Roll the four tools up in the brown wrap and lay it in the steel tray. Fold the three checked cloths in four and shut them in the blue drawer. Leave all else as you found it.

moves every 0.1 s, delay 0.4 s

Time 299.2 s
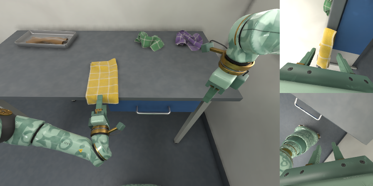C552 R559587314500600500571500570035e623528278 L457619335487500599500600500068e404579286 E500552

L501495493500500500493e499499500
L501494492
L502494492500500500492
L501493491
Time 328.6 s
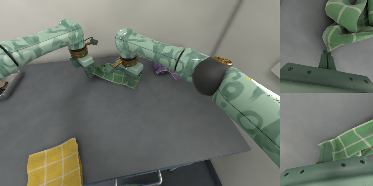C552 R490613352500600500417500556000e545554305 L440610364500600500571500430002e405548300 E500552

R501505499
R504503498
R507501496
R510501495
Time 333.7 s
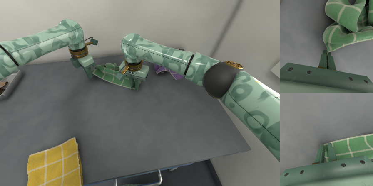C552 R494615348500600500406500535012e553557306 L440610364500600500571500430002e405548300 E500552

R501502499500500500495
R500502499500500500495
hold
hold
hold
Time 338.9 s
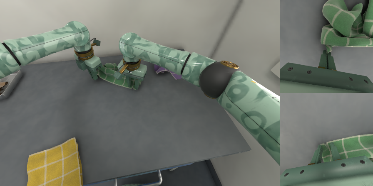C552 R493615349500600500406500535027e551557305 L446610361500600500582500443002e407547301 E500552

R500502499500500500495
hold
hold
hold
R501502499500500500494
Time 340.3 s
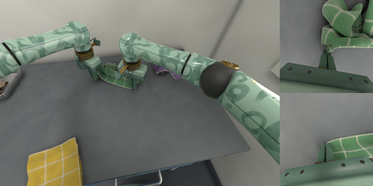C552 R493615349500600500406500534003e551557306 L446610361500600500582500443002e407547301 E500552

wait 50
R502487496 L501489497500501500500
R503472493e513483505 L502478494500503500500
R505461491501499500500 L504469491500504500500
R505459489 L504469489500504500500
R506459488500499500500 L505469489499504500500
R506460488499499500500 L506470488499504500500
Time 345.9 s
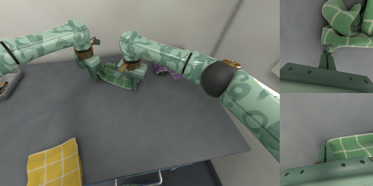C552 R493612348500600500406500534003e552556305 L446607360500600500581500442002e406546301 E500552

R508462486500498500500 L507468487500504500500
R508463485 L508466486501503500500
R509465484502499500500 L508466486502503501500
R508466485503499500500 L508467486503504501500
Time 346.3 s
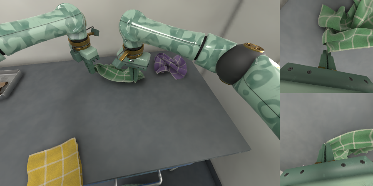C552 R495596344500600501406499533003e558547308 L448595357500600500578500437002e403539300 E500552

R509466485504499500500 L508467485504504501500
R509465484504499500500 L509466485504504501500
R509466484503499501500 L509467485504504501500
R509466484503499501500 L509467485503504501500
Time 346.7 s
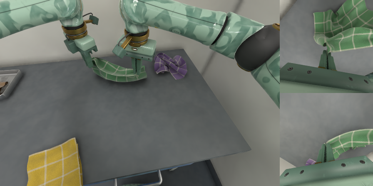C552 R498581339499600503405498531003e564537309 L451581351499600503574503433002e401532299 E500552

R510467483504499500500 L509468484503504501500
R510467482504499500500 L510468483504504501500
R511468481504498500500 L511468482504504502500
R511468481504498501500 L511469482504504502500
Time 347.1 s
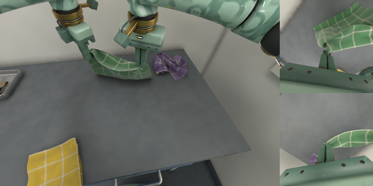C552 R502568333498600509405495530003e571527307 L455567345498600510570508429002e399523296 E500552

R511469481504499501500 L511470482504504502500
R511469481504499500500 L511470481504504501500
R511472482504499500500 L510472482503504501500
R509474483504499500500 L509475484503504502500
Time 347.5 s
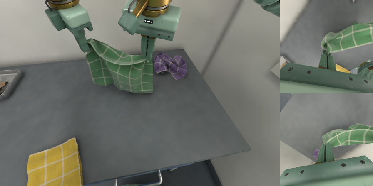C552 R506554326497599516404493527003e577517304 L459554338497599515565513426002e399514294 E500552

R508478486503499500500 L509479487504504502500
R507482488503499500500 L507482489504504502500
R504489493 L504489493
R501496497501500500500
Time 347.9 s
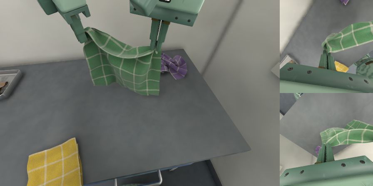C552 R511542318496598522404490526003e583507300 L463542331496598521561519423002e401505291 E500552

R500500500
hold
hold
hold
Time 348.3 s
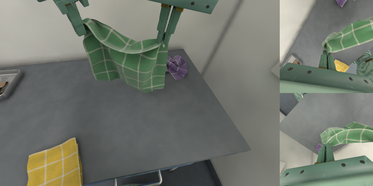C552 R513536315496597525404489524003e585501296 L466536327495597525557523421002e402499289 E500552

hold
R500500499
hold
hold
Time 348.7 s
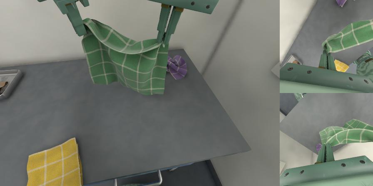C552 R513536314496597526404489524003e586501296 L466536327495597525557523421002e402499289 E500552

R500499499
hold
hold
hold
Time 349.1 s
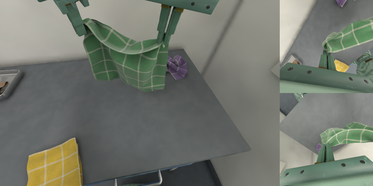C552 R513536314496597525404489524003e586501296 L466536327495597525557523421002e402499289 E500552

hold
hold
hold
hold
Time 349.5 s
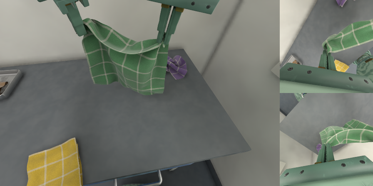C552 R513536314496597525404489524003e586501295 L466536327495597525557523421002e402499289 E500552

hold
hold
hold
hold
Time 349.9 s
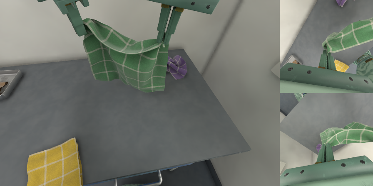C552 R513536314496597525404489524003e586501296 L466536327495597525557523421002e402499289 E500552

hold
hold
hold
hold
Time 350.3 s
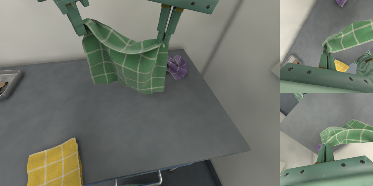C552 R513536314496597525404489524003e586501296 L466536327495597525557523421002e402499289 E500552

hold
hold
hold
B498499501
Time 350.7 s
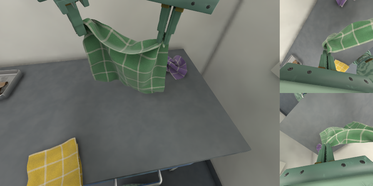C552 R513536314496597525404489524003e586501296 L466536327495597525557523421002e402499289 E500552

B488497507
L500499499 B472493515
B459489522
B451486527
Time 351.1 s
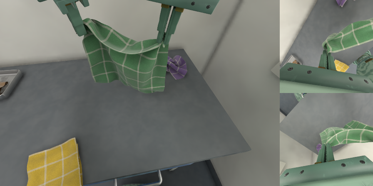C552 R513536314496597525404489524003e586501296 L466536327495597525557523421002e402499289 E500552

B450485528
B455487524
B467491517
B482496509
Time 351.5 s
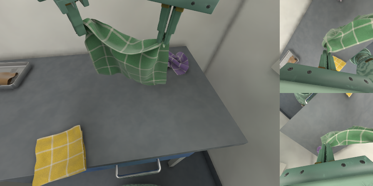C552 R513536314496597525404490524003e586501297 L466536327495597525557523421002e403499292 E500552

hold
hold
hold
hold
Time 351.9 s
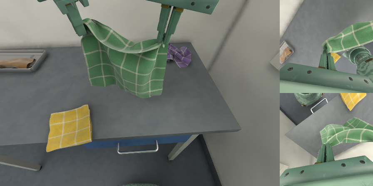C552 R513536314496596526404489524003e585501297 L466536327495597526557524421002e402500291 E500552

hold
hold
hold
hold
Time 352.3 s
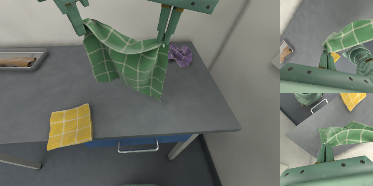C552 R513536314496597525404489524003e586501295 L466536327495597525557523421002e402499288 E500552

hold
hold
hold
hold
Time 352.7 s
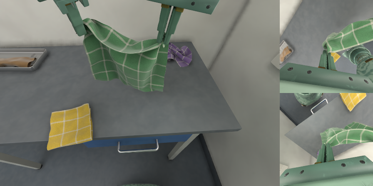C552 R513536314496597525404489524003e586501295 L466536327495597525557523421002e402499288 E500552

hold
hold
hold
hold
